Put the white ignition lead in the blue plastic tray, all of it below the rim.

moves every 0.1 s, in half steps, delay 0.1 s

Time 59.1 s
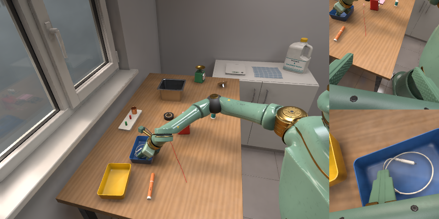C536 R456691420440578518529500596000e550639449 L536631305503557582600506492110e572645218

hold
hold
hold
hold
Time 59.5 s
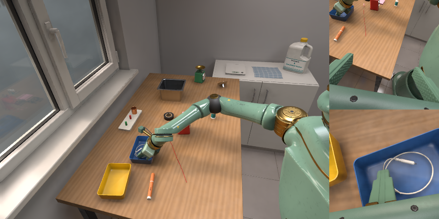C536 R456691420440578518529500596000e550639449 L536631305503557582600506492110e572645218

hold
hold
hold
hold
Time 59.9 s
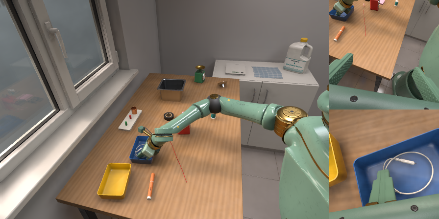C536 R456691420440578518529500596000e550639449 L536631305503557582600506492110e572645218

hold
hold
R501500502500500500515
hold
R502498499
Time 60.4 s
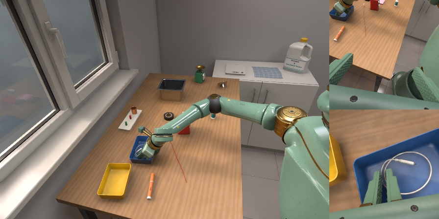C536 R456691420440578518529500596015e550639449 L536631305503557582600506492110e572645218

R502498499
R502488499
R504470500
R508448499500500500508
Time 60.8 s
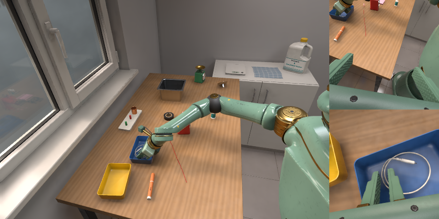C536 R456691420440578518529500596015e550638449 L536631305503557582600506492110e572645218

R514432499
R526422496500498500523e514458518
R536418494501496502500
R543424494501496502516
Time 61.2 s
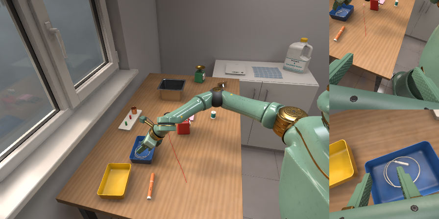C536 R461674419439578517528500596046e552632452 L536631305503557582600506492110e572645218

R541436494500496500500
R533450496502496499508
R525464497
R514478499
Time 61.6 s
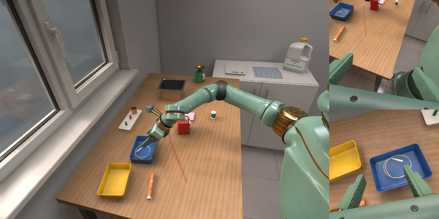C536 R469662418438577516525499597070e557626456 L536631305503557582600506492110e572645218

hold
hold
R502500499
hold
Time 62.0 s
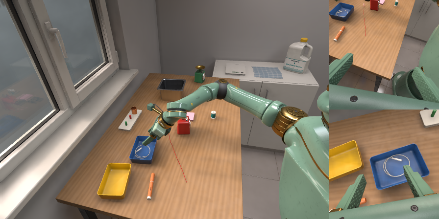C536 R470660418438577516525499597070e558624457 L536631305503557582600506492110e572645218

hold
hold
hold
hold
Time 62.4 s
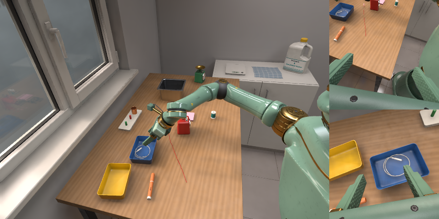C536 R470660418438577516525499597070e558624457 L536631305503557582600506492110e572645218

hold
hold
hold
hold
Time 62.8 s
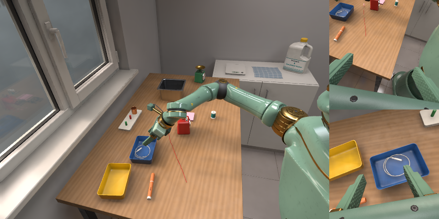C536 R470660418438577516525499597070e558624457 L536631305503557582600506492110e572645218

done
